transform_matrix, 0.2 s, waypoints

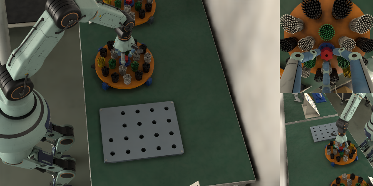R 435 221 93, 0 1 -100, -97 -26 0, 40, tips 0 -27 146, 24 14 146, -25 14 146. Base. Camera 310 -954 1649, 9 52 -85, 99 -13 3
matrix: 0.262 -0.965 0.003 0.435 -0.965 -0.262 0.008 0.221 -0.007 -0.005 -1.000 0.093; gripper: 0.040; thumb: 0.000 -0.027 0.146; index: 0.024 0.014 0.146; middle: -0.025 0.014 0.146
base: 0.000 0.000 0.000

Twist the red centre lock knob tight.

matrix: 0.253 -0.967 0.003 0.435 -0.967 -0.253 0.008 0.221 -0.007 -0.005 -1.000 0.090; gripper: 0.033; thumb: 0.000 -0.022 0.146; index: 0.021 0.012 0.146; middle: -0.022 0.012 0.146
